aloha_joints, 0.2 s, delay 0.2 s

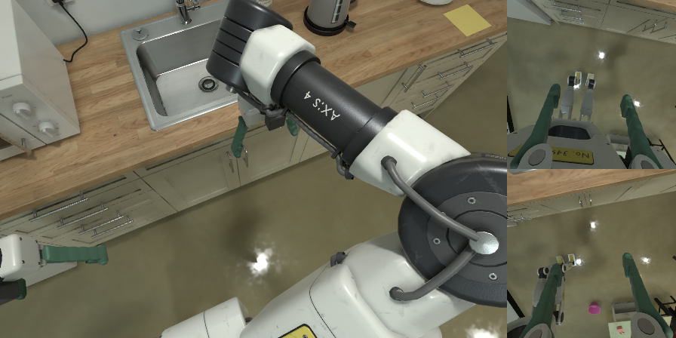R joints 19 136 18 105 -77 43 123, 465 -509 1017, 0 0 -100, 0 -100 0, 124. L joints 170 -5 -83 97 -83 48 -161, 348 -70 1064, 0 0 -100, 0 -100 0, 124. Torso joints 407. Camera 202 -369 1571, 34 -15 -93, -40 -92 0
[2.960, -0.095, -1.456, 1.692, -1.442, 0.840, -2.816, 1.00, 0.326, 2.370, 0.322, 1.829, -1.346, 0.750, 2.140, 1.00, 0.407]

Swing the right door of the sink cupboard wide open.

[2.958, -0.091, -1.429, 1.703, -1.460, 0.822, -2.804, 1.00, 0.359, 2.356, 0.324, 1.846, -1.352, 0.740, 2.147, 1.00, 0.379]
